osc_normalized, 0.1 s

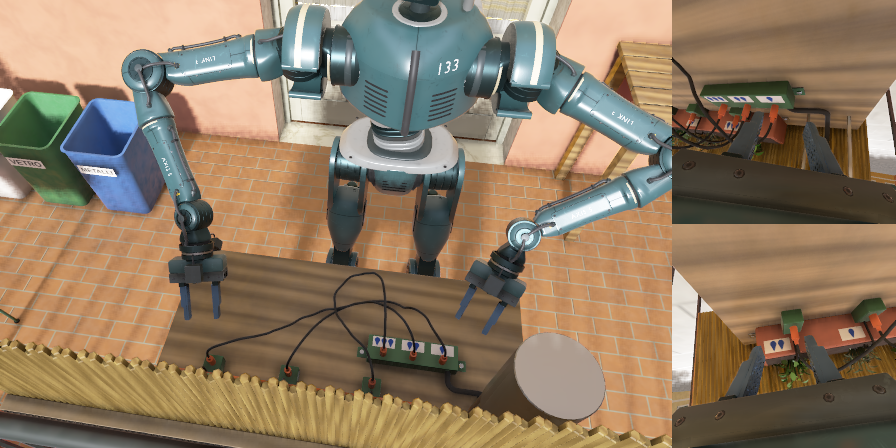R 487 -381 95, 71 14 -69, -18 98 1, 50. L 426 189 94, 63 -32 -71, 45 89 0, 50. Base. Camera 881 -37 1043, -57 -8 -82, -14 99 0

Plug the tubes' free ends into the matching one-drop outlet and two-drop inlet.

[-0.085, -0.058, 0.046, 0.007, -0.025, -0.031, 0.08, -0.075, 0.081, 0.047, -0.007, -0.029, 0.028, 0.09, 0.000, 0.000, 0.000]
